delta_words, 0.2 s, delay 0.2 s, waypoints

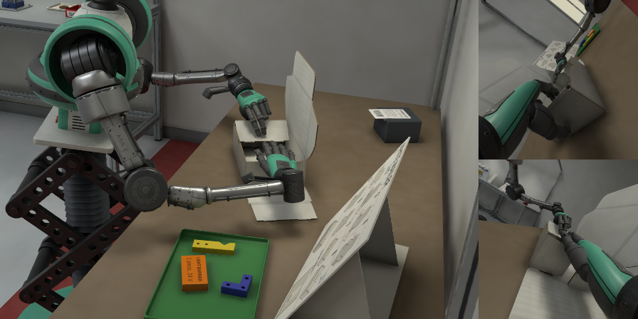R 102 735 1373, -17 80 57, 1 -58 82, 28, tips 50 105 74, 27 143 97, 5 153 102, -18 145 98, -40 123 85. L 85 692 1591, 40 82 -42, -12 50 86, 60, tips 15 -9 124, 24 -84 126, 6 -84 125, -10 -40 66, -22 -39 60. Base. Camera 748, 2 44 90, 100 -4 0

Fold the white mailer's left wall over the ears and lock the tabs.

R right 1 down 3 away 1 open 1t500500500i500499501m500500500r500500500l500499501 L down 4 tipaway 0 close 1t500500500i500503499m500501500r500501501l501500499 B500500500
